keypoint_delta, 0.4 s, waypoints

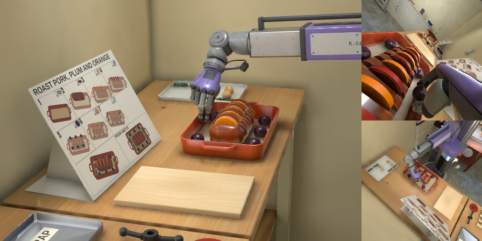R 63 582 1702, -19 98 -6, -29 -11 -95, 32, tips 15 21 122, 24 68 123, 6 69 123, -8 29 69, -18 30 62. Base. Camera 648, -1 33 94, 100 2 0

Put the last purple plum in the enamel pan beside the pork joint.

R500533500496498485505501514t501508499i499496499m500496499r500500499l501500501 B500500500
